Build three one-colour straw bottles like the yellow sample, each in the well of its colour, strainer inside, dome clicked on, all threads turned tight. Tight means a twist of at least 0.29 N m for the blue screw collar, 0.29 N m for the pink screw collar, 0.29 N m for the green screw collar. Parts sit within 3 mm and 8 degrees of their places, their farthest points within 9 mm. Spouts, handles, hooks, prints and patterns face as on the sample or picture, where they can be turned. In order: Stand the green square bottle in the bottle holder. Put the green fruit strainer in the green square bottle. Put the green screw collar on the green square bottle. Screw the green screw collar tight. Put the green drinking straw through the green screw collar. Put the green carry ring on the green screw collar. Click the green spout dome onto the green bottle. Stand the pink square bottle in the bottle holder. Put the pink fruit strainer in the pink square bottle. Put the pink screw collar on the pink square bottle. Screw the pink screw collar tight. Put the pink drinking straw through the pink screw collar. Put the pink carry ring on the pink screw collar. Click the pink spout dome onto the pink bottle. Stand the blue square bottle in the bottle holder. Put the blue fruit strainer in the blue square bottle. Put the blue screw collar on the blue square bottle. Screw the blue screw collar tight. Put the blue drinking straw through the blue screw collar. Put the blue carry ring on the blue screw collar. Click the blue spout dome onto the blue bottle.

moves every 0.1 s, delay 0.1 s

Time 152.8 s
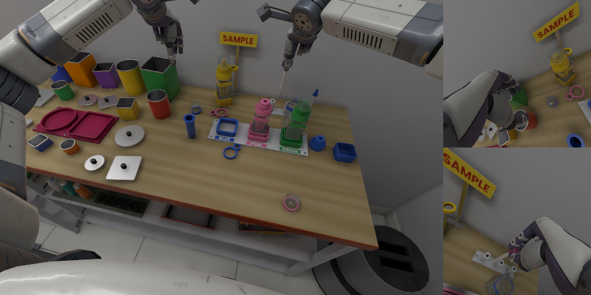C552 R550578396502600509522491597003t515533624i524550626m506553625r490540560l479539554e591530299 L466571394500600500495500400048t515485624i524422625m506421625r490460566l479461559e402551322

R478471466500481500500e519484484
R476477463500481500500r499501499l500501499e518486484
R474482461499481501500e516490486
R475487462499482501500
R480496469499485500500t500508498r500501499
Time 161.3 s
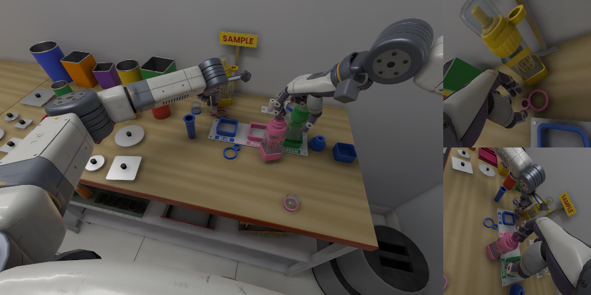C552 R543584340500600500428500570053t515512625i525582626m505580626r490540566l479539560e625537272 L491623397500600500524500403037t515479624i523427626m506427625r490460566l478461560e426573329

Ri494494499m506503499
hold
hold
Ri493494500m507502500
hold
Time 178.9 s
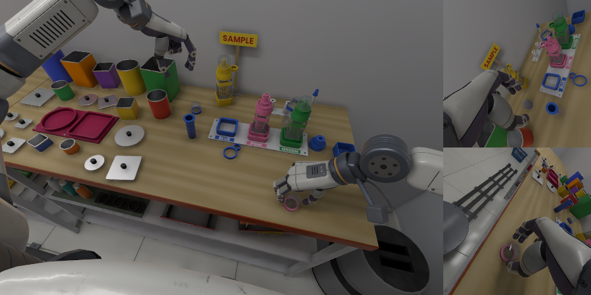C552 R547623305500600499403500523044t515517624i524577625m506576625r490540566l479539560e635557256 L471571375500600500420500440052t515487624i524420625m507420625r490460566l479461559e391553314

Ri500495500m500495500
Rt500504500i500496500m500496500
Rt500499500i500496500m501500500
Rt500504500i500499500m500498500
Rt501515497i499494499m500493498r500500497l500500498
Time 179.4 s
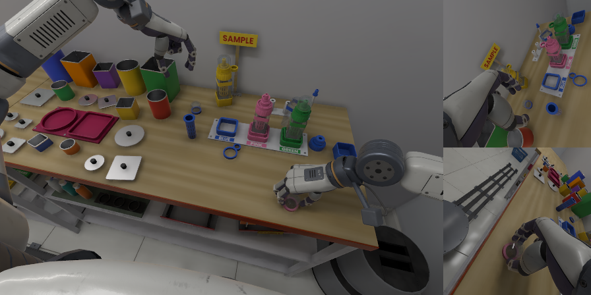C552 R547625305500600499403500523036t515520625i524571625m506571625r490540566l479539560e635558256 L471571375500600501420500440052t515487624i524420625m507420625r490460566l479461559e391553314

Rt502526493i499489497m499488496
Rt503528491i498487496m500487495r500500497l501500497
Rt502528491i498485496m500485495r500500497
R500494502r500500497l501501497
R499483505500501500500r500500497e500491502
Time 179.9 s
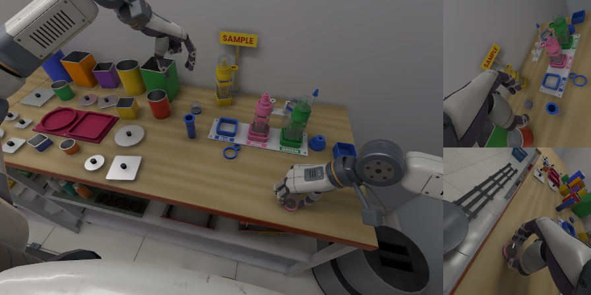C552 R547625305500600499403500523032t515523624i524571625m506570625r490540563l479539557e635558256 L471571375500600500420500440052t515487624i524420625m507420625r490460566l479461559e391553314

R497472514500503500500r500500497l500500498e498484508
R494466526500505500500r500500497l500500498
R491465535500506500500
R490464538500506500500r499501498l500501498
R491466539500506500500
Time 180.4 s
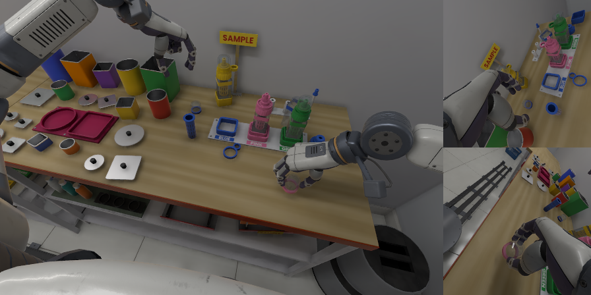C552 R545611315500600500404500528032t515523624i524571625m506570625r491540558l479540553e633551262 L471571375500600501420500440052t515487624i524420625m507420625r490460566l479461559e391553314

R491466540500507500500
R491467540500507500500r500501499l500501499
R490467540500507500500e482483525
R490467540501506500500e480483525
R490468541500506500500r500502499e479483524
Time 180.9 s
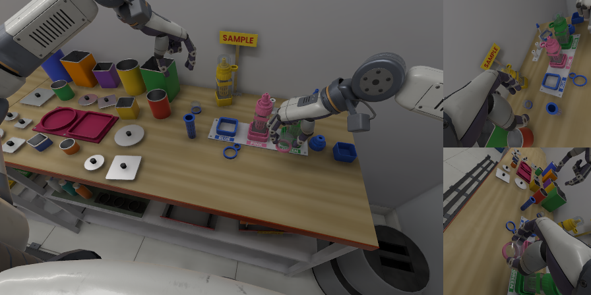C552 R540594335500600499408500539032t515523624i524571625m506570625r490541557l478542551e625544275 L471571375500600500420500440052t515487624i524420625m507420625r490460566l479461559e391553314

R491469542500507500500e477484523
R491470542500507500500
R490473543501507500500
R489478546501507500500
R491490540501506500500
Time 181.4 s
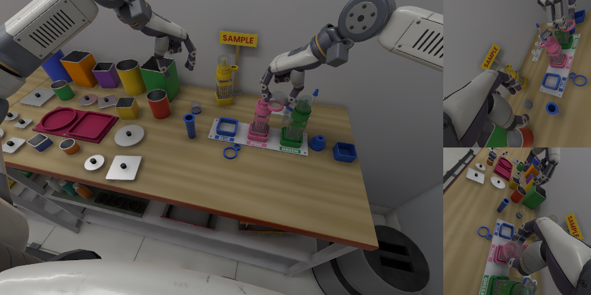C552 R535579357499600499413500550032t515523624i524571625m506570625r490543556l478542551e612537287 L471571375500600500420500440052t515487624i524420625m507420625r490460566l479461559e391553314

R493505529501505500500
R497513516e490502508
Re496500503
hold
hold
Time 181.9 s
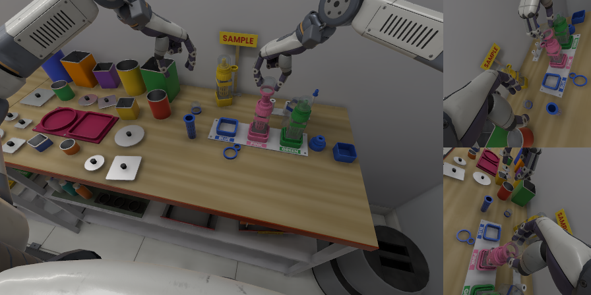C552 R532579370499600499417500556032t515523624i524571625m506570625r490543556l478542551e603537294 L471571375500600500420500440052t515487624i524420625m507420625r490460566l479461559e391553314

R500500500
R500502500
R501508500
R502514500500499500500
R501517500
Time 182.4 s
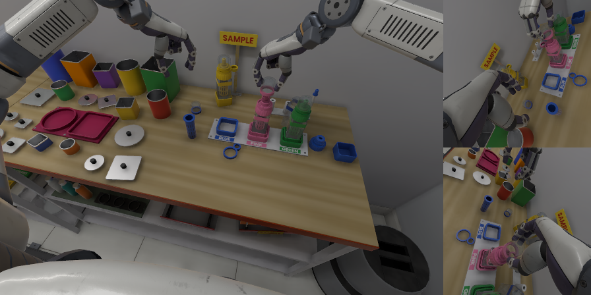C552 R532580370499600500417500556032t515523624i524571625m506570625r490543556l478542551e603537294 L471571375500600501420500440052t515487624i524420625m507420625r490460566l479461559e391553314

R500517500
R500515500
R500512500500499500500
R500511500
R499512500
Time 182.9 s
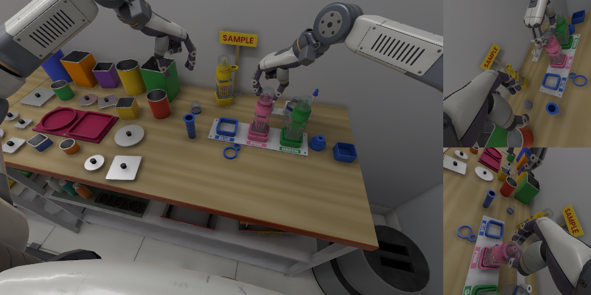C552 R532588370500600500416500554032t515523624i524571625m506570625r490543556l478542551e604541294 L471571375500600500420500440052t515487624i524420625m507420625r490460566l479461559e391553314

R500513500
R500514499
R501514500
R501511501
R501506501e500497499
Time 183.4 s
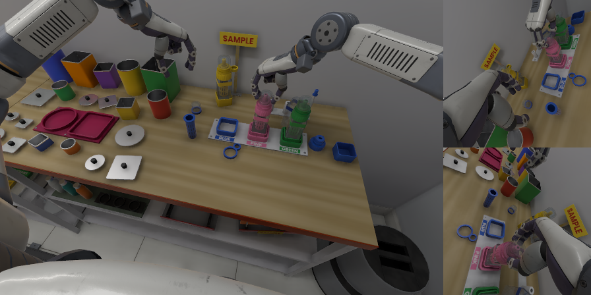C552 R532590370499600501416498554032t515523624i524570625m506570625r490543556l478542551e604544295 L471571375500600501420501440052t515487624i524420625m507420625r490460566l479461559e391553315

R501501500
R501500500
hold
hold
R501499500t502521495i499489498m500489497
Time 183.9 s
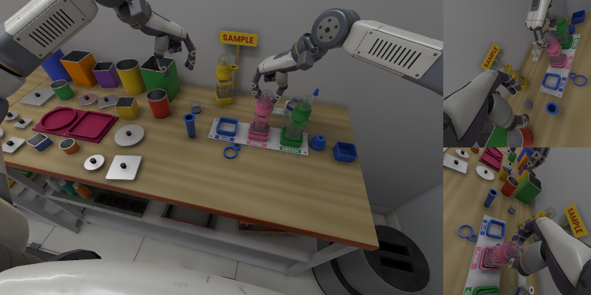C552 R532589370499600500416499554032t515523624i524570625m506570625r490543556l478542551e604542294 L471571375500600500420500440052t515487624i524420625m507420625r490460566l479461559e391553314

Rt501507499i500496499m500496499
R501497501t500499500i500501500m500501500
R500494500t500497500i499503500m500503500
R500484500t500496500i499505500m500505500
R500473500t500491500i500511500m500510500r500498504l501498502
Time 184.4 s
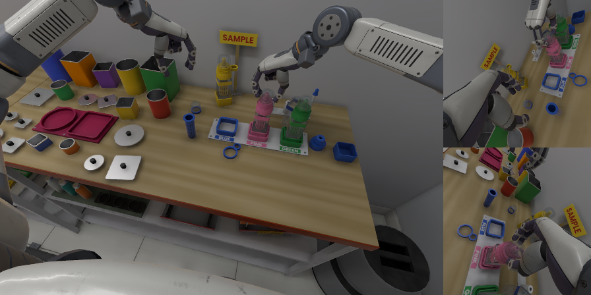C552 R532588370499600500416500554038t515520624i524573625m506573625r490543556l478542551e604541294 L471571375500600500420500440052t515487624i524420625m507420625r490460566l479461559e391553314

R506464503500499500500t500493500i500508500m500508500r500499504l501497503
R515463506500497500500t500496500i500504500m500504500r500498507l500498505
R528481511500495500500e500495500
R538503515500495500500i500499500r500500503l500500503
R542521517500495500500r500500502
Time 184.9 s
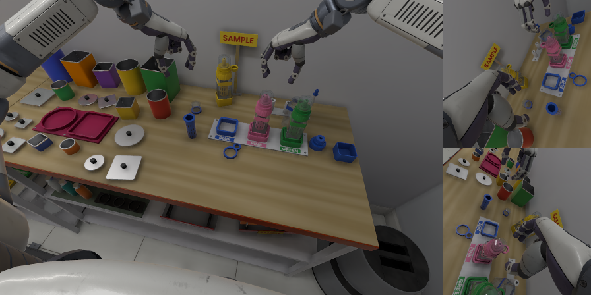C552 R540575373500600500413500550053t515512624i524581625m506581626r490540563l478539556e604537294 L471571375500600501420500440052t515487624i524420625m507420625r490460566l479461559e391553314

R540529516500495500500r500500502l501500502
R537534515500495499500
R533534513500495499500r500500502l500500502
R525532510500496500500
R516526506500497500500
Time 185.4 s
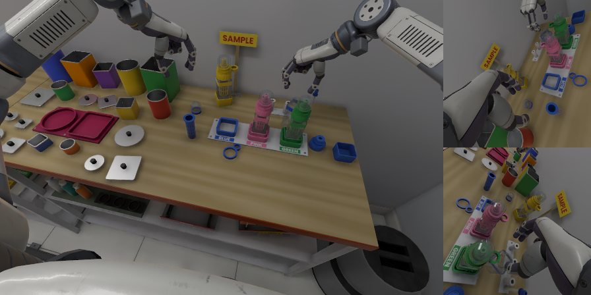C552 R559590380500600500409500542053t515512624i524581625m506581626r490541566l479539559e604547295 L471571375500600501420500440052t515487624i524420625m507420625r490460566l479461559e391553314

R507515503
Re499499501 Le500501500
hold
hold
hold
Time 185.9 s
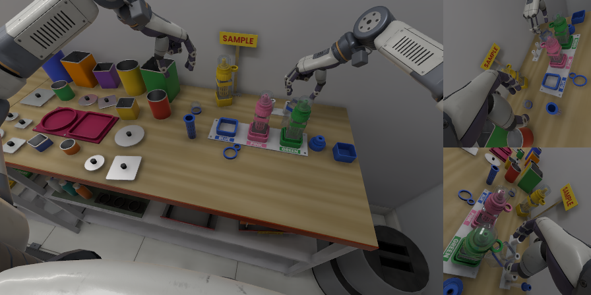C552 R562595382500600500409500541053t515512624i524581625m506581626r490541566l478539560e603550296 L471571375500600500420500440052t515487624i524420625m507420625r490460566l479461559e391554314

R500511501500499500500t500505500i500495500m500495500
R499520502
R499521501500499500500t500505500i500495500m500495500
R500513501t500504500i500495500m500495500
R500507500t500504500i500495500m500495500
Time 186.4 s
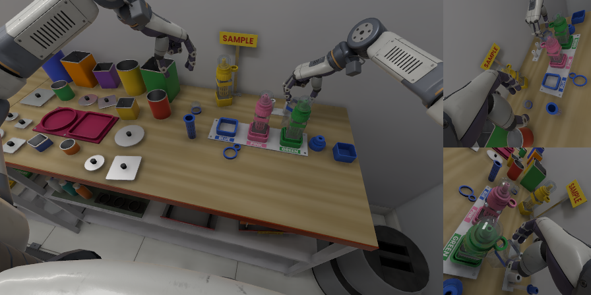C552 R562602382500600500408500539042t515517624i524575625m506575626r490541566l478539560e602553296 L471571375500600500420500440052t515487624i524420625m507420625r490460566l479461559e391553314

Rt500504500i500495500m500494500
Rt500504500i500495500m500494500
Rt500499500i500498500m500494500
Rt500506499i500498500m500497499r500500499
Rt501518496i499493498m500494497r500500497l501501498
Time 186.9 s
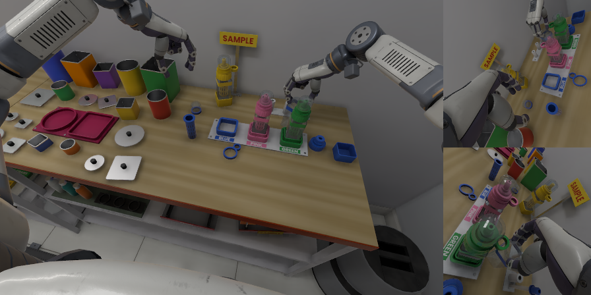C552 R562603382500600500408500539035t515519625i524570626m506568626r490541566l478539560e602554296 L471571375500600501420500440052t515487624i524420625m507420625r490460566l479461559e391553314

Rt502529492i499488497m499490495
Rt502529491i498487496m499488494r500500497l501500497
Rt503529492i498485496m499486495r500500497l500500498
R500492500500501500500l500500498
R501479500500503500500r500500497l500500498
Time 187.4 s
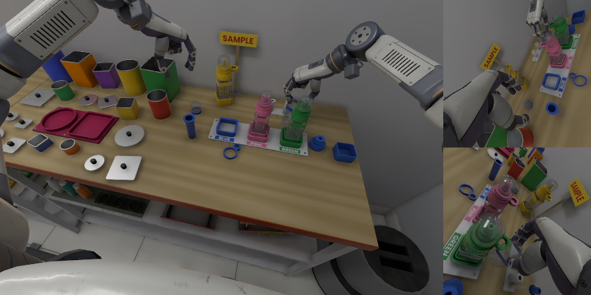C552 R562603382500600500408500539031t515523624i524569625m505568625r490541562l479540556e602554296 L471571375500600500420500440052t515487624i524420625m507420625r490460566l479461559e391553314

R503463501500508500500t502528491l501501498e506478496
R505451501500513500500r500500497l501501498e510471492
R511445501500516500500e510468492
R520446502500517500500r499501497l500500498e509470491
R531455502500517500500
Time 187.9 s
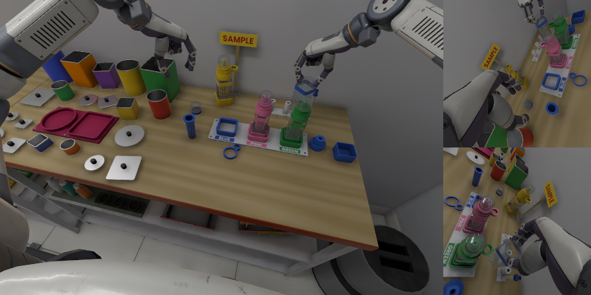C552 R565582383500600500417500556031t515523624i524569625m505568625r491541558l479541553e605544294 L471571375500600500420500440052t515487624i524420625m507420625r490460566l479461559e391553314

R542469501500517500500
R550484496500517500500r500501499l500501499
R554499488500517500500
R549509476500517500500e537501462
R541514464500517500500e541500453
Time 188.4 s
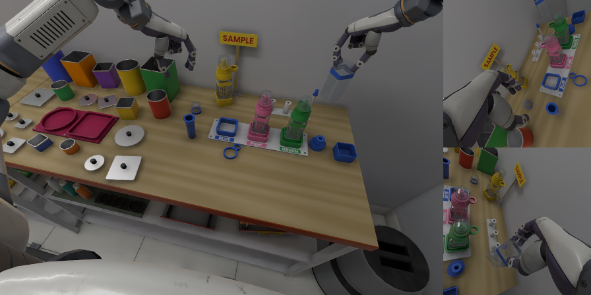C552 R588571380500600500438500579031t515523624i524569625m505568625r490542556l478541551e614537285 L471571375500600500420500440052t515487624i524420625m507420625r490460566l479461559e391553314

R528514455500517500500
R517516449500517500500
R508521448500517500500
R501529451499517500500
R498533462499515500500
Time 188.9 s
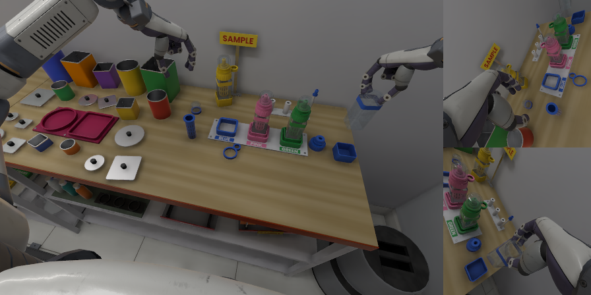C552 R599581356500600501465499594031t515523624i524569625m505568625r490542556l478542551e633539259 L471571375500600500420500440052t515487624i524420625m507420625r490460566l479461559e391554314

R497533478500512500500
R498525491500508500500e503502491
R499513498499504501500e500498499
R499502500e500499500
hold
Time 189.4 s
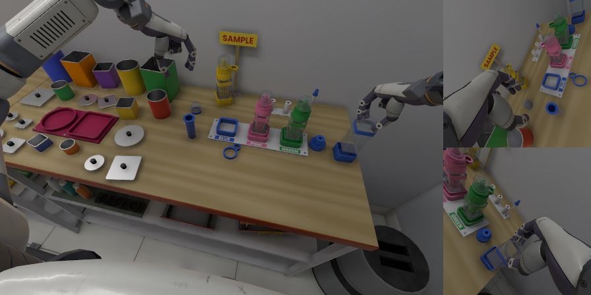C552 R598592348499600500480500598031t515523624i524569625m505568625r490542556l478542551e637541248 L471571375500600500420500440052t515487624i524420625m507420625r490460566l479461559e391553314

Rt501528492r500501499
hold
R500503500500497500500
R500506500500494500500
R500508500500495501500
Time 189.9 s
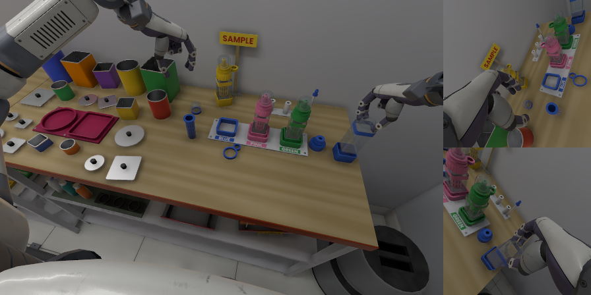C552 R598593348499600500477500597031t514523624i524569625m505568625r490543556l478542551e637542249 L471571375500600500420500440052t515487624i524420625m507420625r490460566l479461559e391553314

R500507500
R500504500
hold
hold
R500507500
R500515500
